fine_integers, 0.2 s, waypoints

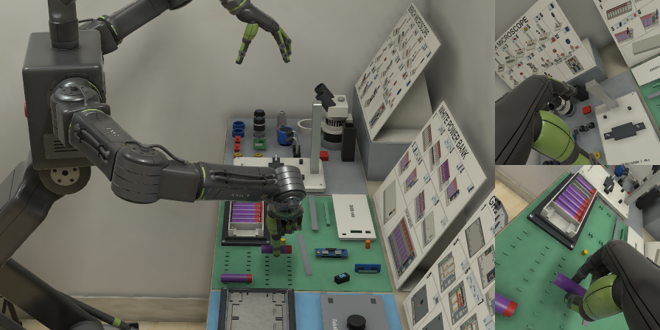R 441 -362 837, 1 -2 -100, 19 98 -2, 5, tips 15 33 124, 16 62 125, 7 44 64, -10 41 57, -21 41 52. L 490 67 1117, 0 0 -100, -100 0 0, 96, tips 15 12 123, 21 -106 124, 4 -106 125, -13 -107 122, -28 -104 102. Base. Camera 112 -1842 1743, 16 89 -43, 98 -17 1
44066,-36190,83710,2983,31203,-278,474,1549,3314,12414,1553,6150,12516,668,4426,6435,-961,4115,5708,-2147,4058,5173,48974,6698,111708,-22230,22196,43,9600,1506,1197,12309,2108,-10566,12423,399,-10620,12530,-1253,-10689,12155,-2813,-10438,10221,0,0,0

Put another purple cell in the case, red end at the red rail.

43833,-31335,85385,3101,31006,-939,0,1632,4332,12134,1751,5169,12235,663,4422,6311,-964,4182,5587,-2116,4063,5139,48989,6716,111669,-22224,22190,34,9600,1506,1197,12309,2108,-10566,12423,399,-10620,12530,-1253,-10689,12155,-2814,-10438,10221,1,7,2
